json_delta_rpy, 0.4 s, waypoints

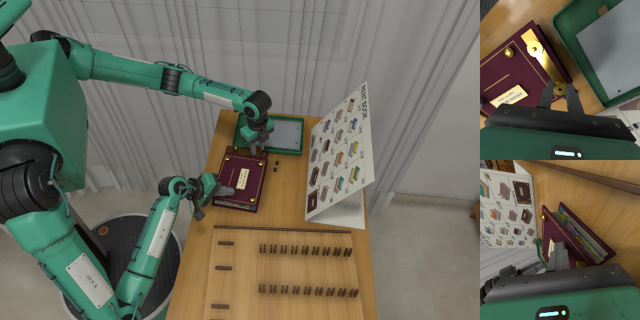R 524 -110 64, 82 12 -57, -56 -9 -82, 0. L 656 33 83, 1 0 -100, 92 38 1, 25. Base. Camera 436 -737 1014, 12 61 -78, 97 -23 -3

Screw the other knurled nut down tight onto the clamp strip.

{"right": {"position": {"x": 0.1, "y": -0.5, "z": -2.8}, "rotation": {"roll": -0.2, "pitch": 0.4, "yaw": -0.1}}, "left": {"position": {"x": -0.1, "y": -1.0, "z": -9.5}, "rotation": {"roll": 0.0, "pitch": 0.1, "yaw": -24.7}, "grip": 0.00}, "base": {"forward": -0.1, "left": 0.0, "turn_left": 0.0}}
